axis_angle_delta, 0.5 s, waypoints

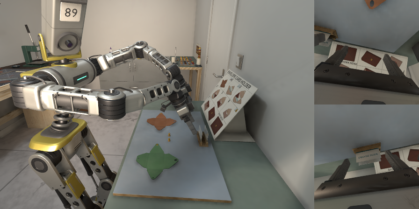R 615 28 89, 50 5 -86, -10 99 0, 100. L 598 208 112, 47 5 -88, -10 99 0, 100. Base. Camera 581 -729 494, -16 91 -38, 98 17 0

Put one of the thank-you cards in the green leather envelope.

right position: 2.7 0.4 -3.7; rotation: 0.09 -1.00 0.00 19.7
left position: 0.0 0.0 0.0
base: 0.0 0.0 0.0
